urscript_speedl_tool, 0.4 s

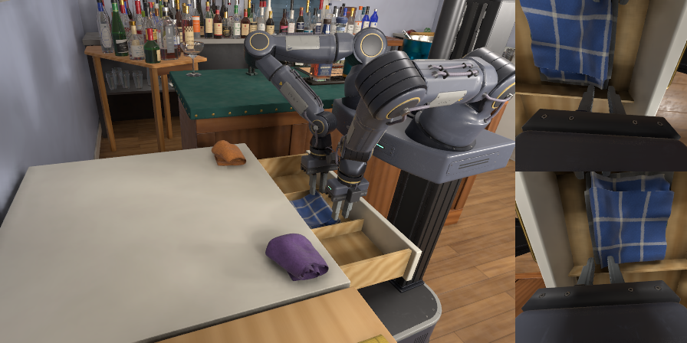R 222 583 928, 4 99 -10, -94 0 -35, 24. L 270 584 797, -2 100 5, 94 0 34, 25. Base. Camera 1301, 2 49 87, 100 -4 0

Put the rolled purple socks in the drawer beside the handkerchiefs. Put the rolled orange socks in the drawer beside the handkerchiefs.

speedl(in_tool([0.004, -0.030, -0.048, 0.00, 0.00, 0.00]), a=5) # right
rq_move(199) # right
speedl(in_tool([0.002, 0.030, -0.048, 0.00, 0.00, 0.00]), a=5) # left
rq_move(197) # left
set_base([0.000, 0.000, 0.000])
